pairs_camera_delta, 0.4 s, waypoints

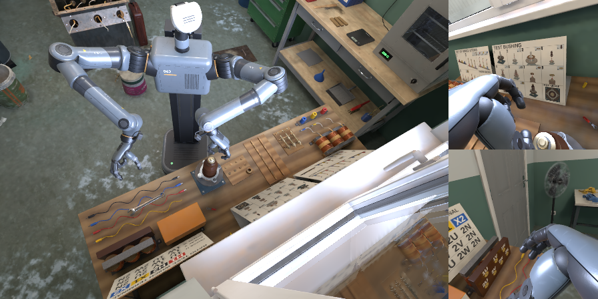R -420 99 1048, 26 85 46, -83 44 -35, 72, tips 17 2 124, 28 91 125, 6 91 124, -13 40 66. L -31 30 1160, -20 66 73, -95 -30 1, 19, tips 17 -22 108, 26 -71 109, 6 -44 74, -13 -40 67. Base. Camera 1344, 12 -46 -88

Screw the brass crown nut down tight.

R: position x=+1 y=+0 z=+0 rotation rx=+0.0 ry=+0.0 rz=+0.0 grip=+1 thumb thumb_x=+0 thumb_y=+0 thumb_z=+0 index index_x=+0 index_y=+0 index_z=+0 middle middle_x=+0 middle_y=+0 middle_z=+0 ring ring_x=+0 ring_y=+0 ring_z=+0 | L: position x=+63 y=-4 z=+8 rotation rx=-7.5 ry=-6.7 rz=-12.8 grip=+11 thumb thumb_x=+0 thumb_y=+7 thumb_z=+1 index index_x=+1 index_y=-7 index_z=+1 middle middle_x=+0 middle_y=+0 middle_z=+0 ring ring_x=+0 ring_y=+0 ring_z=+0 | base forward=+0 left=+0 turn_left=+0.0
